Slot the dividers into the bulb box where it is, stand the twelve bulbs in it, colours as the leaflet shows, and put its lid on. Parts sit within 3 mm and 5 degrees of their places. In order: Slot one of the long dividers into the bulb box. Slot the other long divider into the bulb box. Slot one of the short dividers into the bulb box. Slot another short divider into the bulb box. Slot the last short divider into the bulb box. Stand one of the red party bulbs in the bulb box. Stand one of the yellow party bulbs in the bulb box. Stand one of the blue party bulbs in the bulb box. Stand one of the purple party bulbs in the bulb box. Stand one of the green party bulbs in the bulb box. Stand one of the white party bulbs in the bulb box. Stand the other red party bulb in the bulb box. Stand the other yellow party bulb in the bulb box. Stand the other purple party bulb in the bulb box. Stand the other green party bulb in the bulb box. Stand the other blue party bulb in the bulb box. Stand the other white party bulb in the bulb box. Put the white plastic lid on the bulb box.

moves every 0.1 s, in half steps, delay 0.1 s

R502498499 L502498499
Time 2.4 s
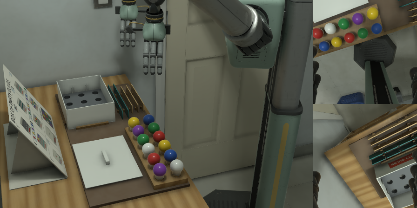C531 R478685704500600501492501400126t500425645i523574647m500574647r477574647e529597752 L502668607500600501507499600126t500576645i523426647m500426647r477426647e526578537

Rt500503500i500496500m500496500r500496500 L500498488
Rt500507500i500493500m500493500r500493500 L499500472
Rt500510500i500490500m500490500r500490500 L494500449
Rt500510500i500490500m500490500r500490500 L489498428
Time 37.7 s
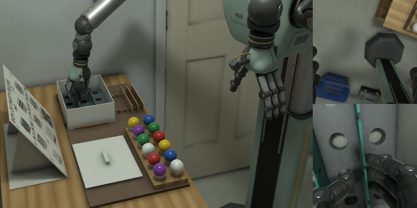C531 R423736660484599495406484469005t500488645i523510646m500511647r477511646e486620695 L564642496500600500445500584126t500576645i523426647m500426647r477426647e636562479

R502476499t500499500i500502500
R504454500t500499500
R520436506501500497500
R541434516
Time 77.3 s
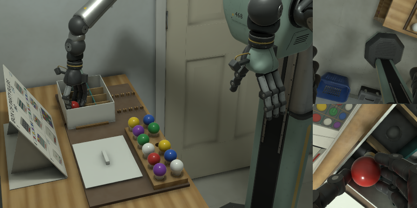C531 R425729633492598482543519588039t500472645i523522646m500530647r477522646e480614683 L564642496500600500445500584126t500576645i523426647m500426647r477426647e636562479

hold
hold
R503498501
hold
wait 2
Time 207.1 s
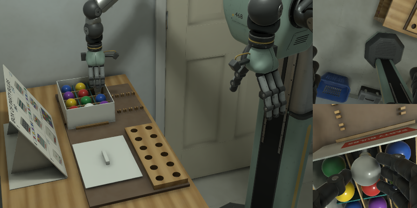C531 R443725672500600500517500402039t500473645i523524646m500530647r477524646e494612707 L564642496500600500445500584126t500576645i523426647m500426647r477426647e636562479

R502522499500500500500e489508486
R506518501
R503512501
hold
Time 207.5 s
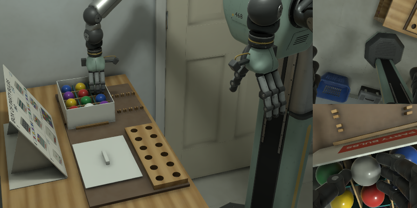C531 R443729672501600500517500402039t500473645i523524646m500530647r477524646e493613706 L564642496500600500445500584126t500576645i523426647m500426647r477426647e636562479

hold
hold
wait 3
R504496502
hold
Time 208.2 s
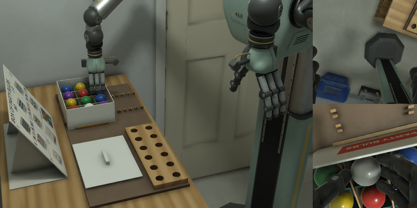C531 R443730672501600500517500402039t500473645i523524646m500530647r477524646e492613705 L564642496500600500445500584126t500576645i523426647m500426647r477426647e636562479

hold
hold
Rt500502500m500495499
Rt500501500m500499500
Rt500499500i500501500m500501500r500501500
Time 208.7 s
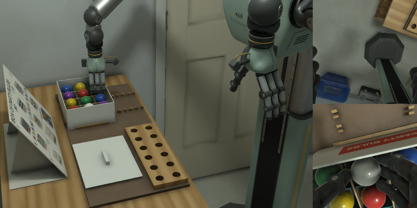C531 R443730672501600500517500402040t500472645i523524646m500530647r477524646e493613706 L564642496500600500445500584126t500576645i523426647m500426647r477426647e636562479

Rm500501500
Rt500499500i500502500m500501500r500502500
hold
R503488498t500499500i500502500m500499500r500503500
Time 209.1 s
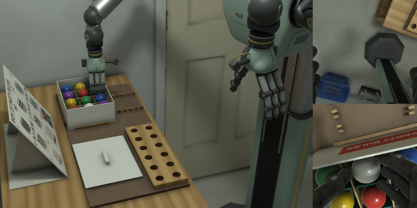C531 R443730672501600500517500402042t500471645i523526646m500531647r477525646e493613706 L564642496500600500445500584126t500576645i523426647m500426647r477426647e636562479

R503468498i500502501
R504452488500494500500t500502500i500499501m500495499r500499501
R508446469500484500500i500500501m500498499r500500501
R511456447500476500500t500505499i500498500m500497499r500498500
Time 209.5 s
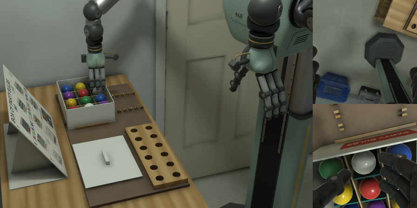C531 R444723670500600500521500402039t500471645i523527647m500529647r477526646e494611708 L564642496500600500445500584126t500576645i523426647m500426647r477426647e636562479

R513476435502468499500t500501500m500497500r500499500
R513492428502464499500t500502500i500498500m500499500r500498500
R513498425500464500500t500505499i500497499m500497499r500497499e468494458
R516498425500464500500t500499500i500499500m500499500r500499500e469494456
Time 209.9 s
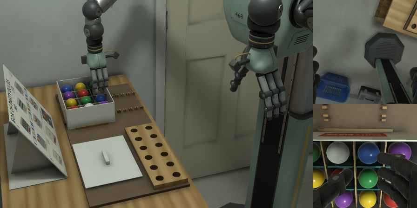C531 R446719656500600501544500410035t500474645i523525647m500526646r477525647e491610704 L564642496500600500445500584126t500576645i523426647m500426647r477426647e636562479

R514498429500466500500t500499500r500501500e473496455
R516498428498464501500e471498455
R513498428498464501500
R514498429500464500500
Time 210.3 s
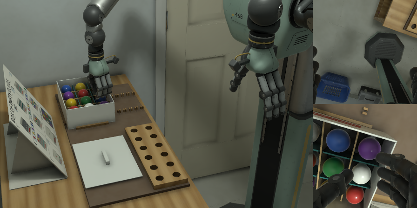C531 R449719640500600500566500425033t500474644i523525647m500526646r477525646e485609694 L564642496500600500445500584126t500576645i523426647m500426647r477426647e636562479

R514498426500464500500
R513498428500464500500
R513498428500464500500
R514498429500464500500
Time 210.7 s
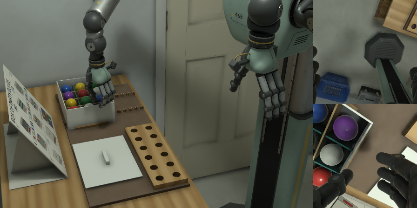C531 R451719624500600501584500446034t500474644i523525647m500526646r477525646e480609683 L564642496500600500445500584126t500576645i523426647m500426647r477426647e636562479

R514496429498464501500
R514496426498464501500e481494434
R514498429500466500500
R514498429500464500500
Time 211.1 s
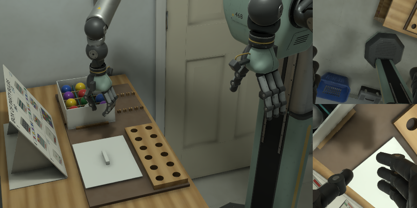C531 R454718609500600500596500471034t500474644i523525647m500526646r477525646e476608670 L564642496500600500445500584126t500576645i523426647m500426647r477426647e636562479

R513498428498464501500
R514498429498464501500
R514498429500464500500
R512498430500464500500
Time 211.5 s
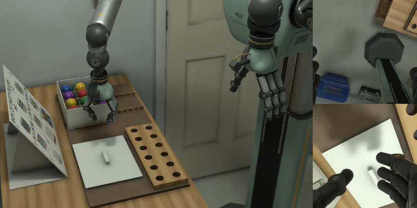C531 R457719593500600500600500498034t500474644i523525647m500526646r477525646e474608656 L564642496500600500445500584126t500576645i523426647m500426647r477426647e636562479

R514500429498464501500
R514512434498466501500e507504429
R511526440500470500500
R508534457500478500500
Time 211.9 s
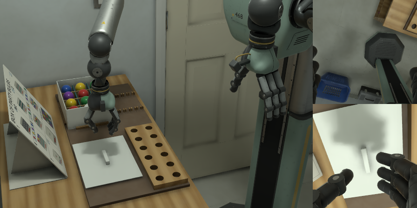C531 R459721576500600500596500527034t500474644i523525647m500526646r477525646e475609637 L565642496500600500445500584126t500576645i523426647m500426647r477426647e636562479

R506536480498488501500
R502526496
R501512502
hold
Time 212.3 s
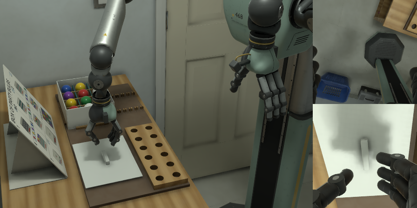C531 R460727572500600500595500532034t500474644i523525647m500526646r477525646e476613633 L565642495500600500445500584126t500576645i523426647m500426647r477426647e636562479

R500498504500500500500
hold
R501506502
R502522503
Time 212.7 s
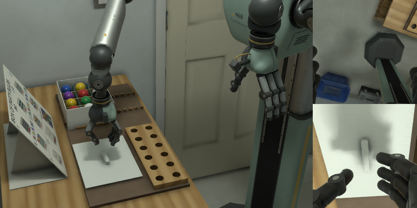C531 R460727572500600500595500532034t500474644i523525647m500526646r477525646e476613633 L565642496500600500445500584126t500576645i523426647m500426647r477426647e636562479

R506536506
R506546506
R504546502
R504542502
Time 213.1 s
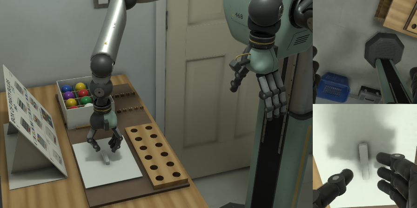C531 R461736573501600500595499532034t500474644i523525647m500526646r477525646e477618631 L565642496500600500445500584126t500576645i523426647m500426647r477426647e636562479

R502534503
R502526503
R501518502
hold
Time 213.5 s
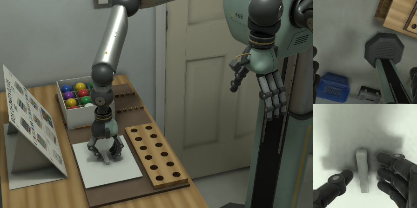C531 R461744573500600500595500532034t500474644i523525647m500526646r477525646e479624629 L565642496500600500445500584126t500576645i523426647m500426647r477426647e636562479

hold
R502498503t500501500i500498500m500499500r500499500
Rt500504500i500495500m500495500r500496500
hold
